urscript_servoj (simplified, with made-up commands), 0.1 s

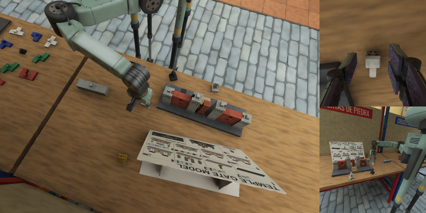R joints 41 96 -88 116 -80 90 83, 629 131 49, -7 1 -100, -14 -99 0, 45. Torso joints 616. Base. Camera 891 274 761, -36 -8 -93, -34 94 5
servoj([0.7226, 1.6726, -1.5286, 2.0280, -1.3918, 1.5720, 1.4462])
rq_move(159)
set_torso([0.616])
set_base([0.000, 0.000, 0.0000])

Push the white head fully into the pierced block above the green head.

servoj([0.7218, 1.6388, -1.5616, 2.0334, -1.4370, 1.5564, 1.4490])
set_torso([0.619])
